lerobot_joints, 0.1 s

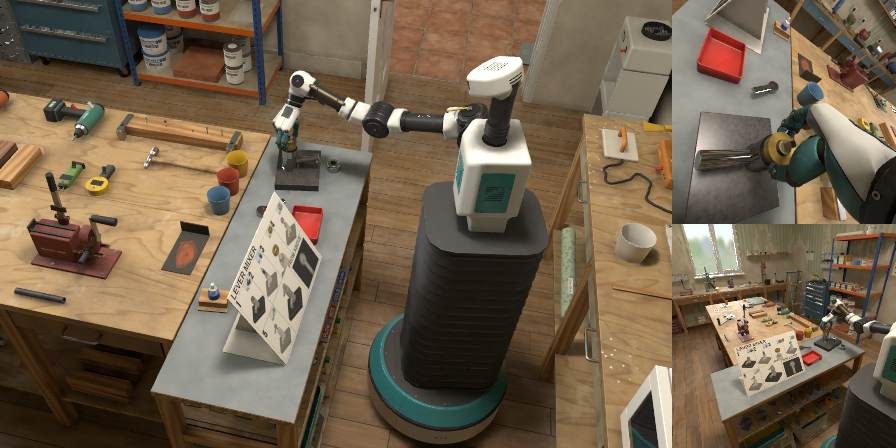R joints 66 25 44 48 -99 -69, 615 -377 140, -1 0 -100, 51 86 0, 43, tips 15 17 124, 24 75 125, 6 75 125, -10 43 56, -22 41 51. Torso joints 371. Base. Camera 431 1444 1607, 0 -70 -72, -100 -3 2
{"j1.pos": 65.6, "j2.pos": 24.8, "j3.pos": 43.5, "j4.pos": 47.7, "j5.pos": -98.8, "j6.pos": -68.5, "grip.pos": 45, "thumb_x.pos": 14.5, "thumb_y.pos": 17.4, "thumb_z.pos": 124.2, "index_x.pos": 24.2, "index_y.pos": 75.2, "index_z.pos": 125.4, "middle_x.pos": 6.1, "middle_y.pos": 75.5, "middle_z.pos": 125.3, "ring_x.pos": -9.9, "ring_y.pos": 43.2, "ring_z.pos": 55.8, "little_x.pos": -21.7, "little_y.pos": 41.4, "little_z.pos": 50.6, "t1.pos": 371.2, "forward.pos": 0.0, "left.pos": 0.0, "turn_left.pos": 0.0}

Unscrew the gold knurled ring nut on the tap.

{"j1.pos": 57.5, "j2.pos": 26.0, "j3.pos": 57.8, "j4.pos": 48.2, "j5.pos": -95.7, "j6.pos": -52.8, "grip.pos": 48, "thumb_x.pos": 14.5, "thumb_y.pos": 15.4, "thumb_z.pos": 124.2, "index_x.pos": 24.2, "index_y.pos": 78.2, "index_z.pos": 125.4, "middle_x.pos": 6.1, "middle_y.pos": 77.4, "middle_z.pos": 125.3, "ring_x.pos": -10.3, "ring_y.pos": 42.8, "ring_z.pos": 55.7, "little_x.pos": -20.9, "little_y.pos": 40.6, "little_z.pos": 51.4, "t1.pos": 371.1, "forward.pos": 0.0, "left.pos": -0.1, "turn_left.pos": 0.0}
